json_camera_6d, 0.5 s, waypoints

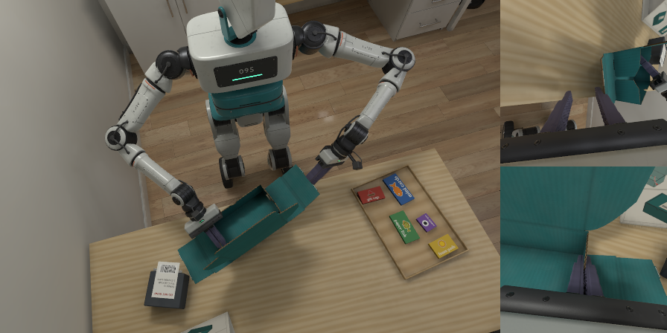R -83 301 1134, 56 80 24, -82 58 -2, 2. L 217 62 1184, -50 65 57, -68 11 -72, 50. Base. Camera 1174, -7 -43 -90
{"right": {"position": [-0.083, 0.301, 1.134], "rotation": [0.152, 0.187, -0.971, -0.817, 0.576, -0.017], "gripper": 0.002}, "left": {"position": [0.217, 0.062, 1.184], "rotation": [0.534, 0.748, -0.394, -0.683, 0.107, -0.723], "gripper": 0.050}, "base": [0.000, 0.000, 0.000]}

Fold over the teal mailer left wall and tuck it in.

{"right": {"position": [-0.079, 0.299, 1.136], "rotation": [0.262, 0.107, -0.959, -0.841, 0.513, -0.172], "gripper": 0.000}, "left": {"position": [0.143, 0.109, 1.136], "rotation": [0.535, 0.726, -0.432, -0.662, 0.043, -0.749], "gripper": 0.050}, "base": [0.000, 0.000, 0.000]}
